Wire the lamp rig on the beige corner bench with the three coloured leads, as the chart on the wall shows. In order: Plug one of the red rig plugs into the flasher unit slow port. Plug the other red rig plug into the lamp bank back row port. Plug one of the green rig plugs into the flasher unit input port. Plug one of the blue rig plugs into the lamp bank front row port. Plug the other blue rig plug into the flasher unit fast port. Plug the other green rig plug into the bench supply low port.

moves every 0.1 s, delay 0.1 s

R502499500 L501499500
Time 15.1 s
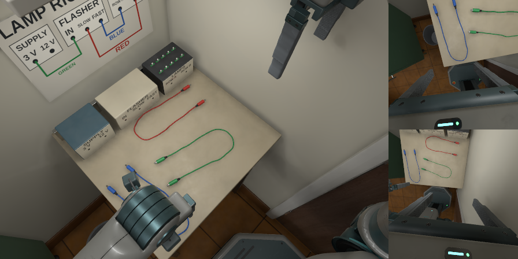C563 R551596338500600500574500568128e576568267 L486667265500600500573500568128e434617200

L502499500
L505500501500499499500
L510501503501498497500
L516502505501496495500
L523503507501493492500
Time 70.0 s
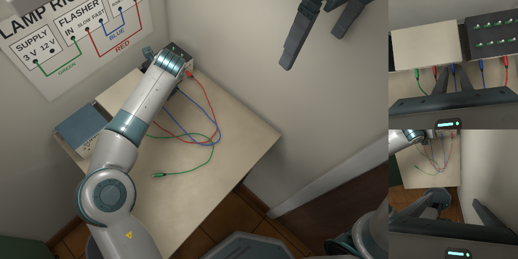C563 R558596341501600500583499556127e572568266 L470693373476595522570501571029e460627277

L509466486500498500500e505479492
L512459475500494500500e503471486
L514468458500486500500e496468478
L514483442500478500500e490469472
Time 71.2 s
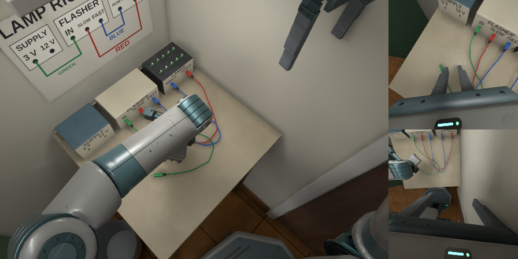C563 R558596341500600500583500556128e572568266 L479687320466594503505499600029e453602253

L504505473
hold
L501500496499498500500
L501500499499499500500
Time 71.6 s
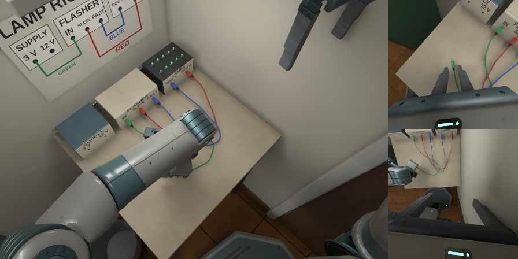C563 R558596341500600500583500556128e572568266 L480689311466594498492499600029e452600250

hold
hold
hold
L498507500
L494515499500499500500
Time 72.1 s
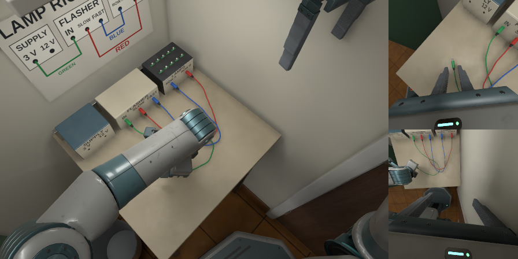C563 R558596341501600500583499556128e572568266 L480689311466594497491500600029e452600250

L491525499e493511506
L490530499500498500500
L493528499
L497524499
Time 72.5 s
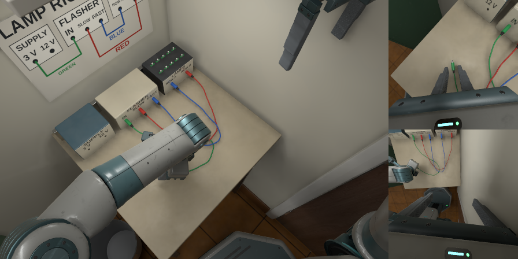C563 R558596341501600500583499556128e572568266 L477696311466594496490500599029e450603252

L500514499
L501506500500500500471
hold
hold
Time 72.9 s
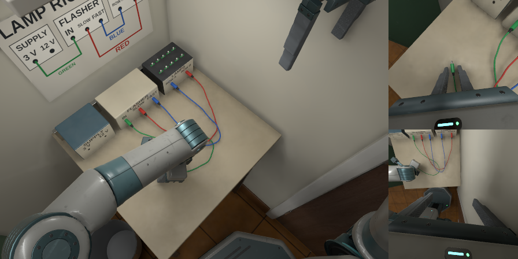C563 R558596341500600500583499556128e572568266 L476702311466594496489500599017e449606254

hold
L501500498
L501492498
L499481498500501500500
L492466500500504500500
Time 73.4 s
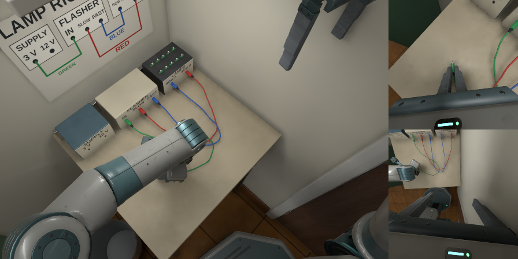C563 R558596341501600500583499556128e572568266 L476701311466594496489500599010e449606254

L482457502500510500500
L464462504500520500500e478496467
L447474506500530500500e465507461
L435486507500536500500e456517456
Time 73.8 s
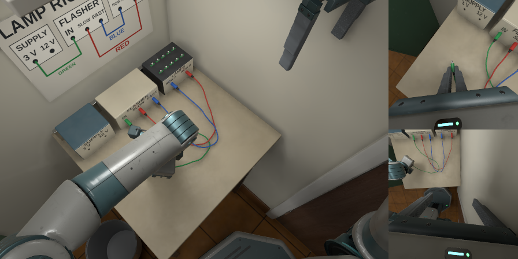C563 R558596341500600500583500556127e572568266 L469689312467594501504500600010e446602246

L430493507500539501500e453525455
L430496507501540501500e455530455
L432498508501539501500e460532458
L440505510501532501500
